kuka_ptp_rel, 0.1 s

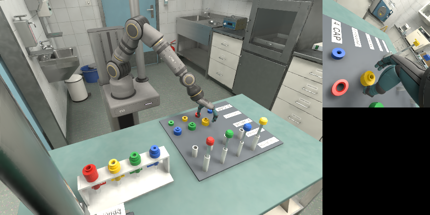R joints -33 29 7 109 -41 7 40, 438 321 50, 0 -1 -100, 80 60 0, 61, tips 12 3 104, 17 77 105, 3 77 105. Torso joints 573. Base. Camera 972 -144 595, -75 32 -58, 41 91 -3

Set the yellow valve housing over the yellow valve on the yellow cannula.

PTP_REL {A1 -0.94, A2 0.50, A3 -1.11, A4 0.02, A5 0.00, A6 -0.71, A7 0.38}
GRIP(37.5)
SET_thumb({thumb_x 0.0, thumb_y 3.5, thumb_z 0.0})
SET_index({index_x 0.0, index_y -3.0, index_z 0.0})
SET_middle({middle_x 0.0, middle_y -3.4, middle_z 0.0})
